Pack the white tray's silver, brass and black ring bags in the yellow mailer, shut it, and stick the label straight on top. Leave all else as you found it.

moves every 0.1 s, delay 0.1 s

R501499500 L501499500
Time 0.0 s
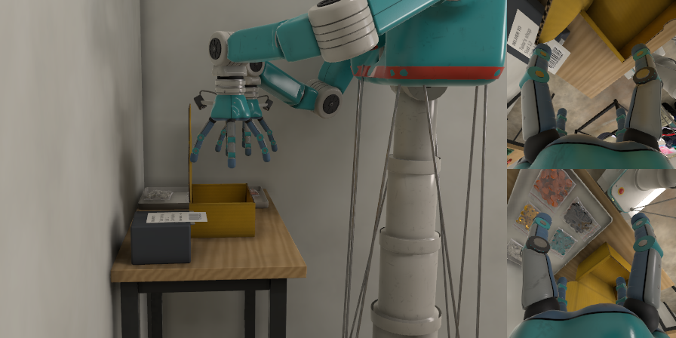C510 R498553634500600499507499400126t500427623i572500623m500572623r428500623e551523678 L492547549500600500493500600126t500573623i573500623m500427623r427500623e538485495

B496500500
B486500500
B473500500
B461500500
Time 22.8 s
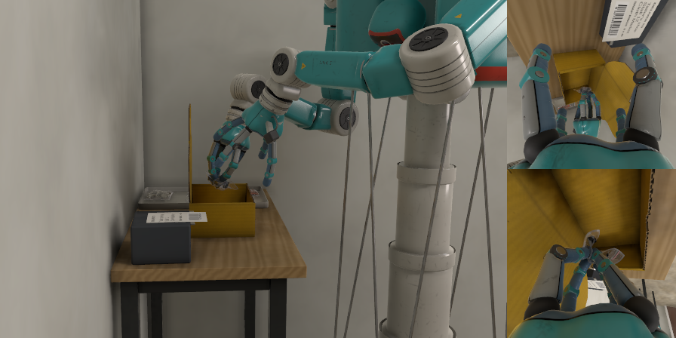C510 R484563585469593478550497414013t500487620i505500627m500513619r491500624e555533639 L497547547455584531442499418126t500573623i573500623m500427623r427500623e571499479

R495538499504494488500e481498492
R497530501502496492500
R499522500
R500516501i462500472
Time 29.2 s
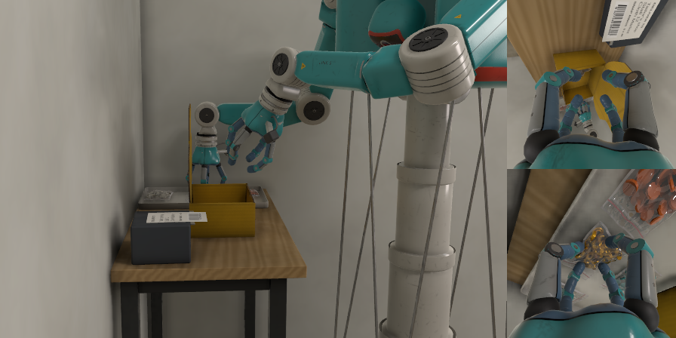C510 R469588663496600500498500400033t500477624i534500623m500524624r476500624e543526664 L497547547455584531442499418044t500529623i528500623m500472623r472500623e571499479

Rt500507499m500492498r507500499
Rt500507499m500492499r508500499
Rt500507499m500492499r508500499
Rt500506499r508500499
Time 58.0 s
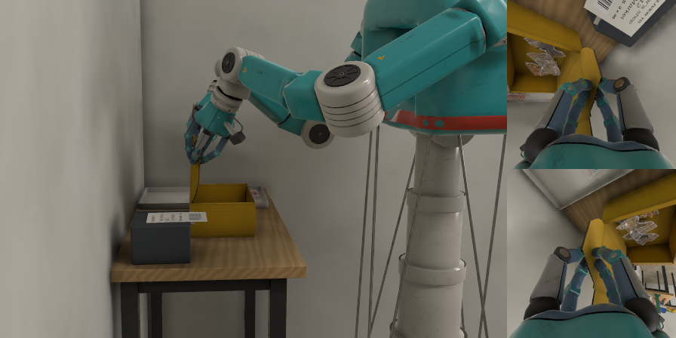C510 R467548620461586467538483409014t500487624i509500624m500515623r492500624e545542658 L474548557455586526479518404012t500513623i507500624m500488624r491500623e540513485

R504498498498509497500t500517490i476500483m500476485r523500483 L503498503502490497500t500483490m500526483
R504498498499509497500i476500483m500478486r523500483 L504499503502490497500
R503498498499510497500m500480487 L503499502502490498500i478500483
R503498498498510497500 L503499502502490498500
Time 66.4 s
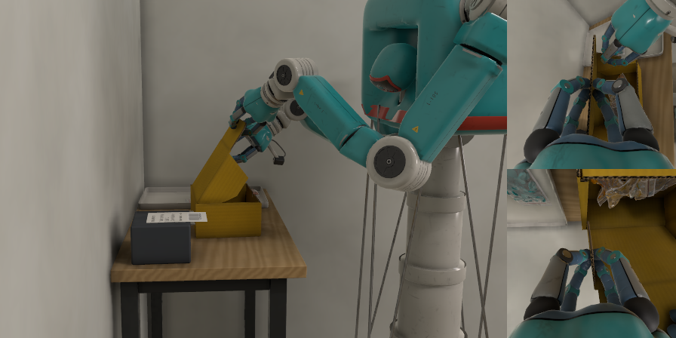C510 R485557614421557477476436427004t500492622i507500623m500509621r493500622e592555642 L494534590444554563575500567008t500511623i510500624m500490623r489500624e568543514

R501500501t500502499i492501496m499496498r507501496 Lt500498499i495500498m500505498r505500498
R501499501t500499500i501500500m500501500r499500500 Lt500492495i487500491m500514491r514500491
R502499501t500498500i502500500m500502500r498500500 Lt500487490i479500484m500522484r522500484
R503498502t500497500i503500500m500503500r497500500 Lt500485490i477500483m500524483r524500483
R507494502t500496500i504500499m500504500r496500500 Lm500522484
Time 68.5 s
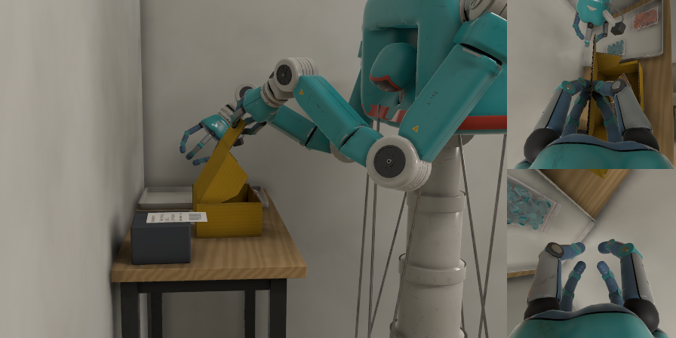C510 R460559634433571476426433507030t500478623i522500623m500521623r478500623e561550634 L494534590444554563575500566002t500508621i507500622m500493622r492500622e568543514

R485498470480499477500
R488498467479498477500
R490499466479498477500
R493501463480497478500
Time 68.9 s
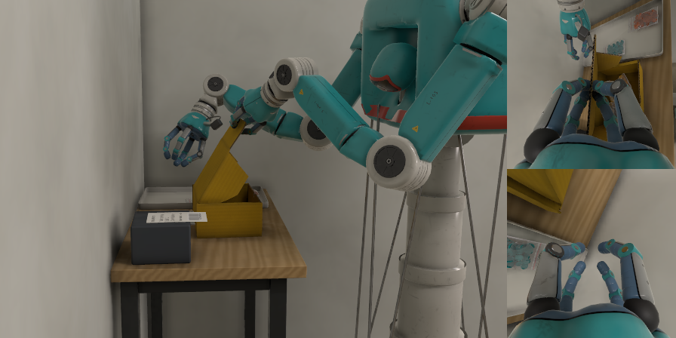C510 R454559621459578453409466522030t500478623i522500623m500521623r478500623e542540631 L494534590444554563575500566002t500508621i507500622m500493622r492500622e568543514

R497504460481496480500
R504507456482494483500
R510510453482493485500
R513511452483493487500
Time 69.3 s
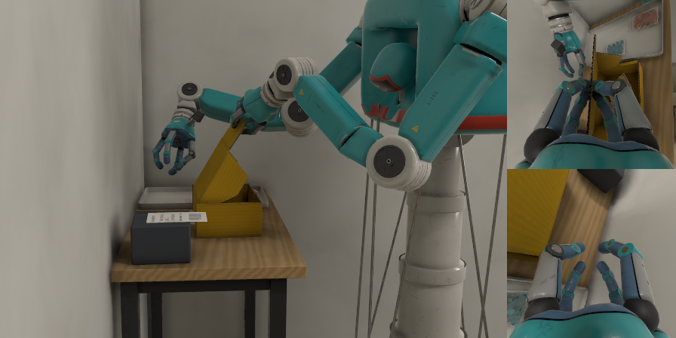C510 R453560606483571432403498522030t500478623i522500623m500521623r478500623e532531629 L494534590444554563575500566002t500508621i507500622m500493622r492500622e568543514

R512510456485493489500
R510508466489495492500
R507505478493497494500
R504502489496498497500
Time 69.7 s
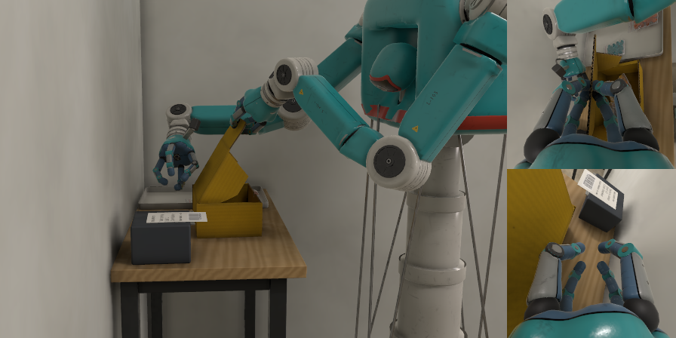C510 R458565585504553415403521509030t500478623i522500623m500521623r478500623e528526626 L494534590444554563575500566002t500508621i507500622m500493622r492500622e568543514

hold
hold
hold
R500499501500502498500t500491500i508500500m500509500r492500500 L502501500499501503500
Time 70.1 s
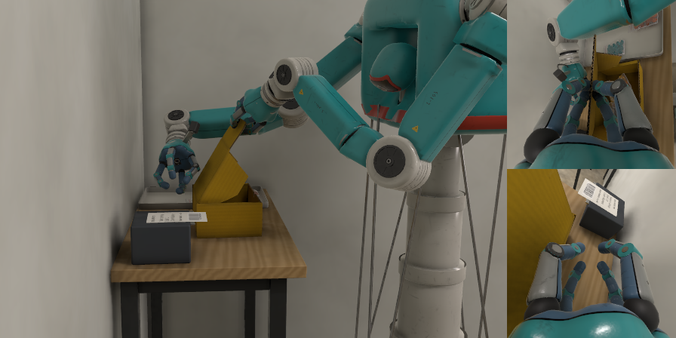C510 R459566582507550414403524506030t500478623i522500623m500521623r478500623e527525626 L494534590444554563575500566002t500508621i507500622m500493622r492500622e568543514

R500500501500503495500t500483500i517500500m500517500r483500500 L504502501498503505500
R499500501501504494500t500476500i524500500m500524500r476500500 L505503501497504508500
R498499502501505493500t500473500i528500500m500528500r472500500 L505505501496505511500
R498498502500504495500t500480500i522500500m500522500r478500500 L505507501494505515500
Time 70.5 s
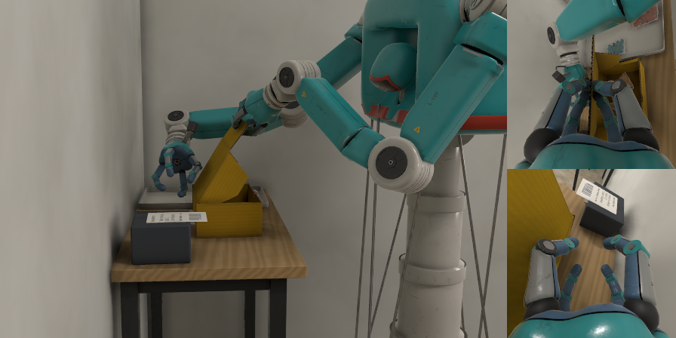C510 R459566582507550414405530510057t500464623i535500623m500534623r466500624e526525626 L495535591443552564577507564002t500508621i507500622m500493622r492500622e569544512

R499499502500503498500r486500499 L505509500492506517500
R499499502 L505511500491506518500
R500499501500501500500 L504511500491505519500
R501498501500501500500t500499500 L504512501491504519500
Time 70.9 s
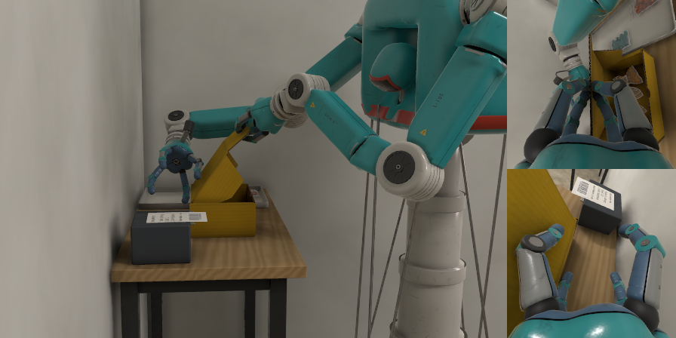C510 R458566583505550414407534514098t500444623i555500623m500555624r445500623e526525626 L497538591437544563577531556001t500507621i508500622m500493622r491500623e571546507

R502499501r499500500 L504512501490504519500
L502514500489503520500
R503499501 L499515500489501520500e510504494
R503499500500501499500r498500500 L497516500490499518500t500488492i477499484m499520485r523499483
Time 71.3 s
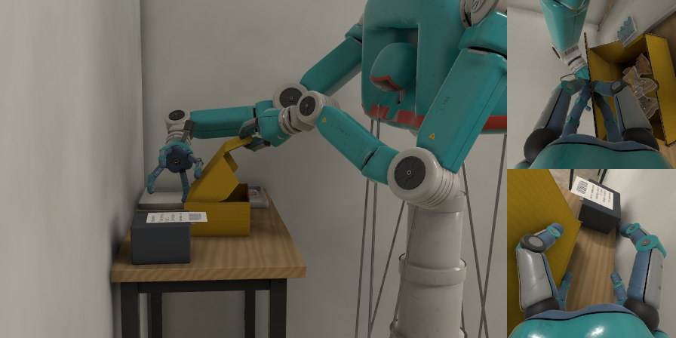C510 R458566583504550413407534515099t500444623i556500623m500556623r445500623e527525626 L499542591430535563569555547001t500508621i508500623m500493622r491500623e576548502

L497517499491498517500
L496517500492498516500m499520486r524499483
Rr498500500 L495516499493497514500
Rr498500499 L495514499494497512500
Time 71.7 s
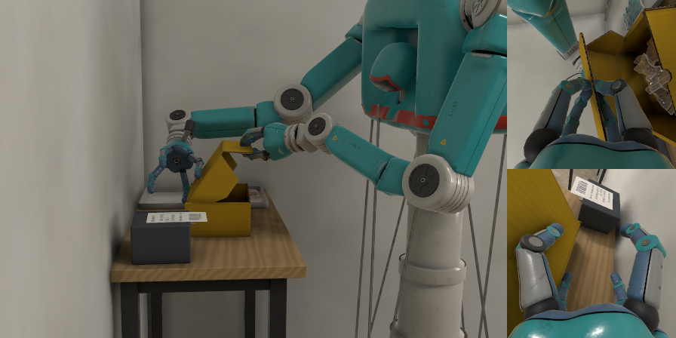C510 R458566583503550413407533515099t500443623i556500623m500556623r444500624e527526626 L498547591421519559548579539003t500509622i508500622m500493622r490500623e583551503

Rr498500499 L495512499495497509500t500485491m500522485
L495509498496498504500
L496507498
Rr497500499
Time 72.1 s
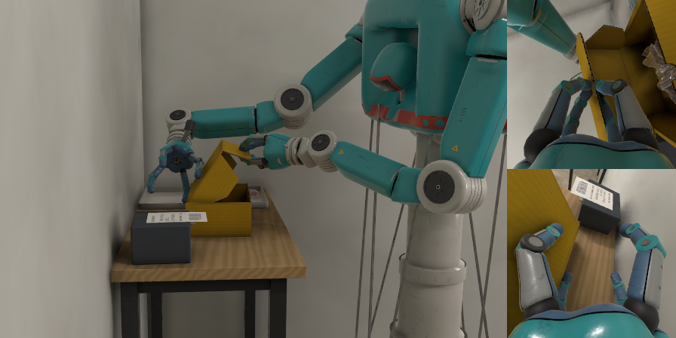C510 R458566583503550413407533515099t500443623i556500623m500556623r444500623e527526626 L498550591418508557534586537004t500510623i508500622m500493622r490500624e590553508

hold
R502500502 Li478500485m500521485r524500483
R500500506500503499500 L498509499499499496500t500495495i489500492m500509492r513500490
R499500510500506499500e508507495 L500514499500501494500t500514500i513500500m500485500r489500498
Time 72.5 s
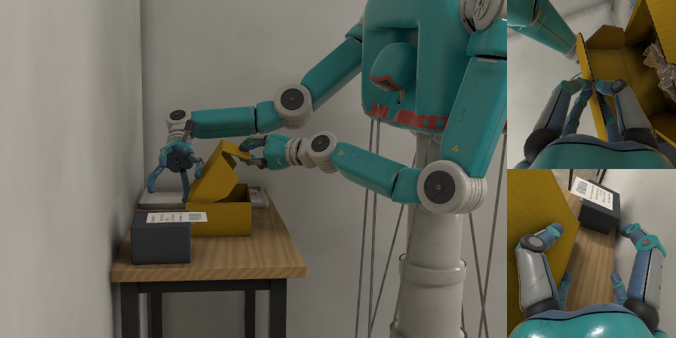C510 R458566583503550413407533515099t500443623i556500623m500556623r444500623e527526626 L498550591418508557534587537004t500510623i508500622m500493622r490500624e590553508

R500500508501505499500 L502518500500501494500t500525501i526500502m500470502r472500500
L503519501501501495500t500529501i534500502m500468503r470500501
R502500500500500500500r496500500 L504515503501501496500i527500501m500469500r474500500
L504512502502501495500i514500500m500478498r488500500
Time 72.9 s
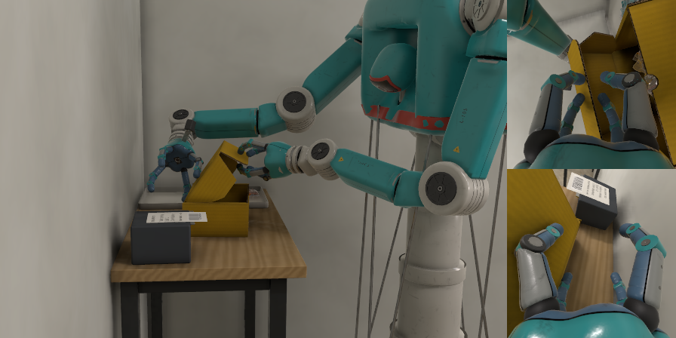C510 R457566586499550413408533520099t500443623i556500623m500556623r444500623e529528625 L499555592420510559538584537037t500526623i521500623m500476623r477500623e591553508

L503506502506500491500t500503500m500486498
L501502502509498486500i501500500r499500500
R502499500 L500499503511497484500m500500499
R502499500500500501500 L499499502512497483500m500504501
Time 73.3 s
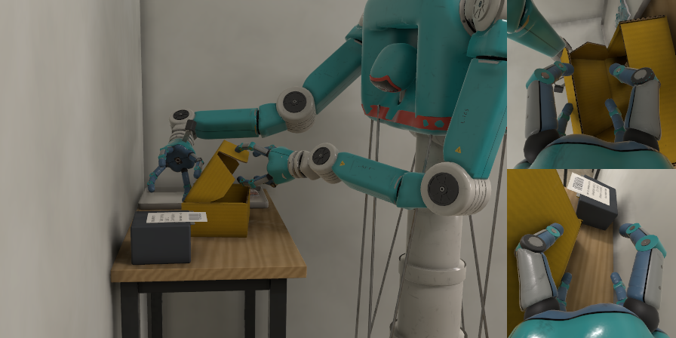C510 R458566586499550413408533520099t500443623i556500623m500556623r443500623e529528625 L501559593422515560548576544081t500541623i541500623m500447621r459500623e591553508

R503499500500499501500 L498499501512497482500m500508501e493498501
R503499500500499502500 L498499501512496482500m500510502
R503499500500498503500t500499499r499500499 L499499502512496482500m500510502
R504499500500498503500t500498499 L499500503512496482500m500510501
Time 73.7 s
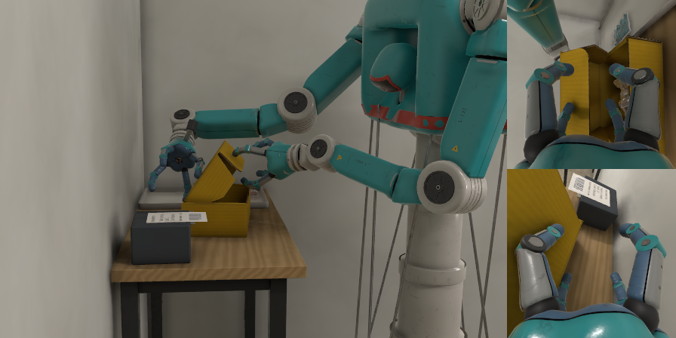C510 R458566586498550413407531519098t500444624i556500623m500556623r442500623e530528624 L501558594423522560561555557077t500541623i541500623m500450622r459500623e590553510

R504500500501497504500 L499500503512496482500m500510501e496499506
R504500500501497505500 L499500503512496482500m500509501
R505500500500496506500t500496500 L500500503512496483500
R507500500500495508500r501500501 L502502503511495483500
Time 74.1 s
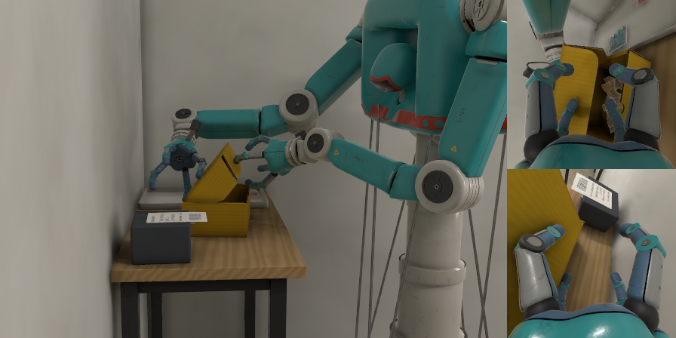C510 R459565585498550413405525516097t500445623i556500623m500556623r442500623e531529624 L501558595426530560567529568066t500541623i541500623m500461623r459500623e590553513

R508500500500494509500t500495500 L503503502510495484500m500499501
R508500500501494510500 L503504502508497486500m500496501
R508500500501493511500t500493500 L504506501505498490500m500493501
R509501500501492512500r501500500 L504508501503498493500m500492501
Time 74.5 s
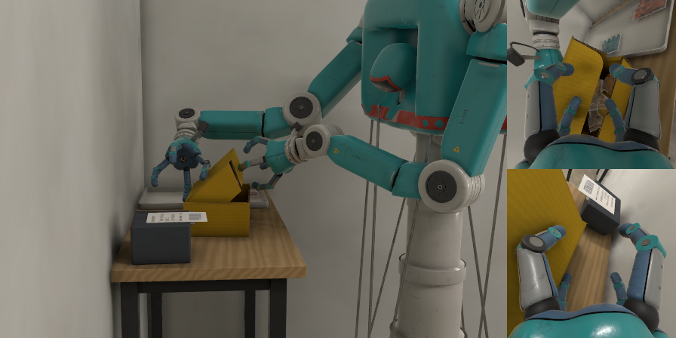C510 R461565585499549413402515510096t500447623i556500623m500556623r442500623e533531623 L502560596429537560566506574061t500541623i541500623m500467623r459500623e592553517

R510502501501492513500t500491499 L504510501502499496500m500490501
R511503502501492513500t500490499 L503510500m500488501
R511504502501491514500t500488498 L503509500m500486501
R512505502501491514500t500486498 L503507500m500485501
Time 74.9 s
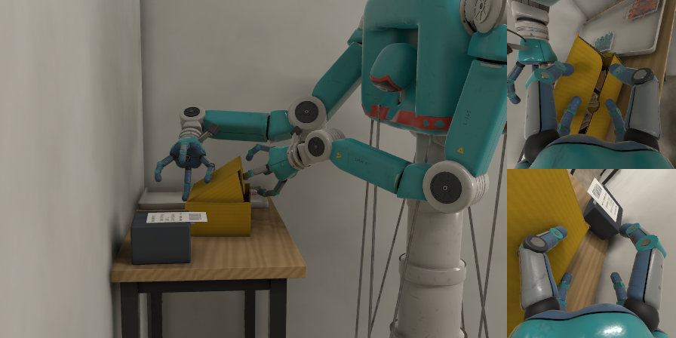C510 R464564585498550413400496500094t500449624i556500623m500556623r443500623e536533622 L505564597432541560565497576060t500541623i541500623m500468622r459500623e595553518

R512505503501491514500t500485498 L503504500500500500500m500484501
R511506503501491514500t500484498 L503501499m500483501
R510507503501491513500t500482498 L506498500m500483501
R509508504501493510500t500479497e508509509 L510496501m500483501
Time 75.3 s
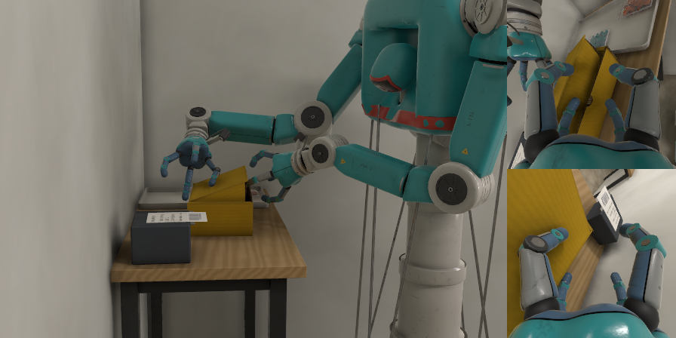C510 R467564585498549413403476489092t500451623i556500623m500556623r443500623e540536622 L507568597432542560565497576064t500541623i541500623m500463623r459500623e598553518

R505507504501498502500t500477497e504506509 L513494501
R500505503501502495500t500477496 L514494501m500486500
R497500500501503495500t500488497 L511496501m500503500
Rt500496498 Lm500510500
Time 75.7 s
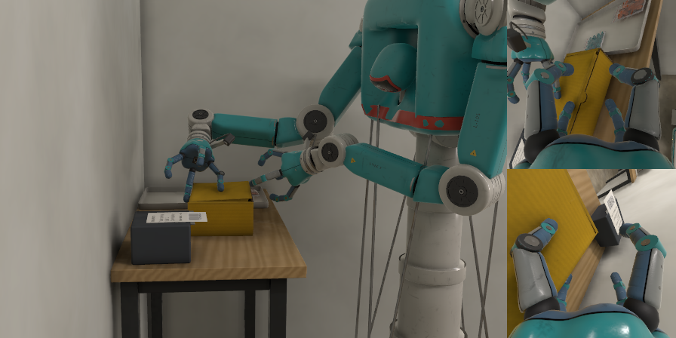C510 R468566586499549413405474486110t500433622i556500623m500556623r443500623e541538625 L512567597432541560565497576079t500541623i541500623m500448624r459500623e603554518

Rt500508502 Lm500511500
Rt500513503
Rt500513503
hold
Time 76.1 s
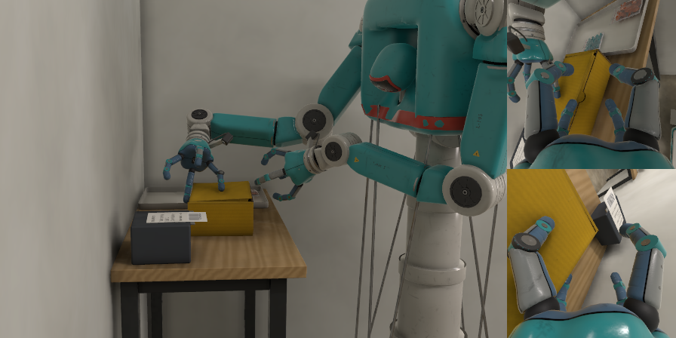C510 R468566586499550414404475487108t500435622i556500623m500556623r443500623e541537625 L513566597432541560565497576070t500541623i541500623m500458624r459500623e604554518

R501497500500501499500 L502498496500500501500t500491500i491500500m500508500r508500500
R500494500500503497500t500502500 L504497488498500503500t500488500i488500500m500512500r512500500e503502487
R499489500501505494500 L507496476496499505500t500488500i488500500m500513500r512500500e509503479
R497484499502508491500e500500500 L509495464494499508500t500491500i488500500m500513500r512500500
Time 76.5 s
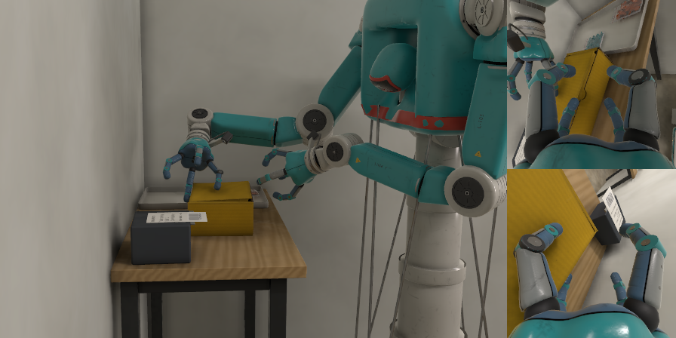C510 R468565586498550414403477489100t500443623i556500623m500556623r443500623e541537624 L514566595431541560565499576058t500535624i535500624m500464624r464500623e605554516

R497481500502510488500e501501503 L507497456493499510500t500494500i494500500m500506500r505500500
R499481501502512487500e501501503 L501501452492498511500t500495500i495500500m500505500r505500500
R501482501502512487500e504503502 L496504450491498511500t500496499i495500498m500506498r504500499
R504486501502512487500e506505502 L492507449491498511500t500493497i490500496m500511496r510500497
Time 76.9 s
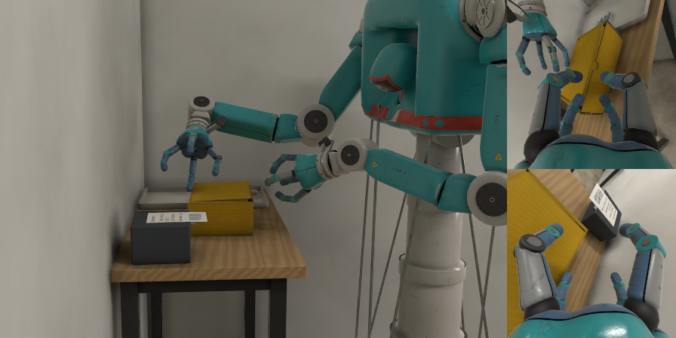C510 R467559586495553415400491500099t500444623i556500623m500556623r443500623e541538624 L516565580426537555563513576039t500526624i526500624m500474624r473500623e611555502

R507490502502513487500e509508503 L486508451491497510500t500500499i499500500m500501500r501500500
R510493503501513487500e512509503 L479509454491497510500t500501501i502500501m500498501
R512495504500513487500e514509504 L472509458490497510500
R514497503500513487500e515509504 L466508462490497510500
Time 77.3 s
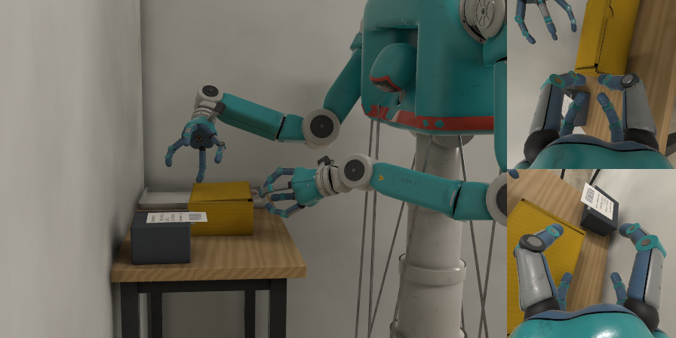C510 R469554586490557419402510519099t500444623i556500623m500556623r443500623e545540625 L511568558418532548557533575028t500521622i520500622m500480622r479500622e612553488

R514497504501513488500e515510504 L464507467491497510500
R514497504501513488500e514509505 L464507469491497509500
R515497504501513487500e514508506 L469506474492497507500
R515497504501513487500e513507506 L478504481494498505500
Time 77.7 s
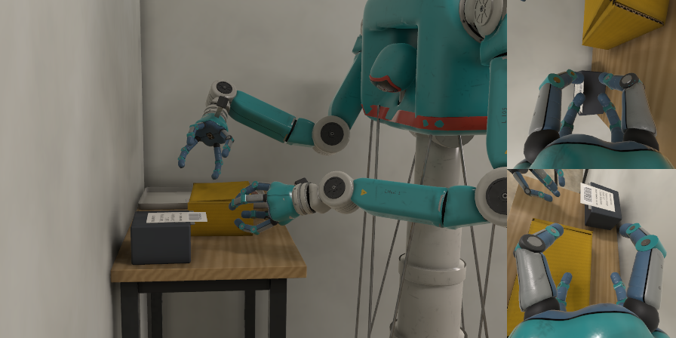C510 R475553588485561422413529540099t500444623i556500623m500556623r443500623e551544627 L495573541412525540547553571033t500523624i523500623m500477623r476500623e604552483

R514498503500513488500e512507507 L488502489497499503500
R512499503500512489500e510506508
R511503502501509491500e510506506
R511510502500505495500
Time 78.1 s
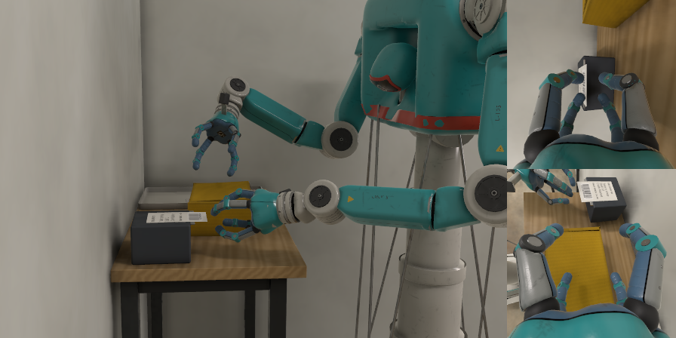C510 R480553590481564426429543555099t500444623i556500623m500556623r443500623e556547630 L488574535410523537543559568033t500523624i523500623m500477623r476500623e600551483

R509514501500502498500
R506515501
R504514500
R503513500
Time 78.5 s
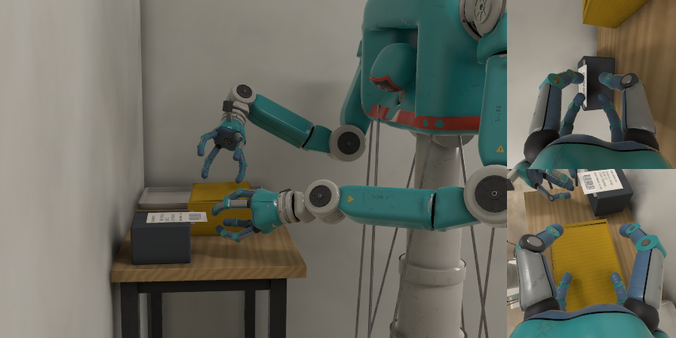C510 R484558590481566427434547559099t500444623i556500623m500556623r443500623e561550631 L488574535410523536543559568033t500523624i523500623m500477623r476500623e600551483

R502512500
R502512500 L500499500
R501509500
Rr496500500
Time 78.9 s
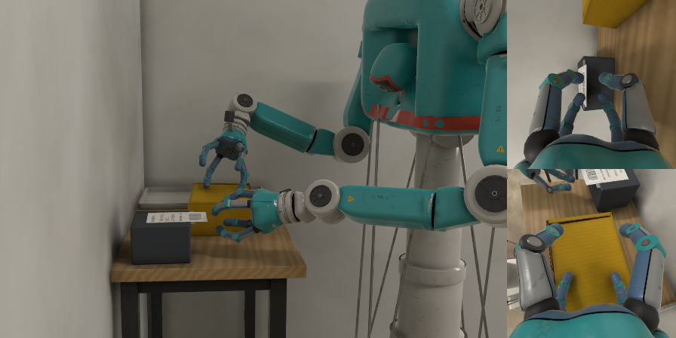C510 R485563590481566427434547559099t500444623i556500623m500556623r446500623e564550631 L488574535410523536543559568033t500523624i523500623m500477623r476500623e600551483

Rr493500500
R499504499r492500500
Rr491500500
Rr489500500
Rr488500500
Rr487500500 L499500500
Rr486500499 L498500500
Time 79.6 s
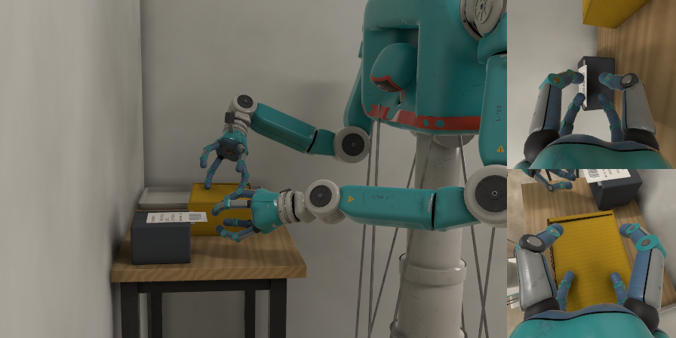C510 R485564590482566427434547559099t500444623i556500623m500556623r449500623e563550631 L488574535410523536543559568033t500523624i523500623m500477623r476500623e600551483

Rr485500499
Rr484500499
Rr483500499 L500499500
R499503500t500505500i496500500m500497500r498500500 L499499500t500495500i496500500m500504500r504500500
R498497502t500513500i488500500m500489500r510500500 L495498499t500494500m500505500
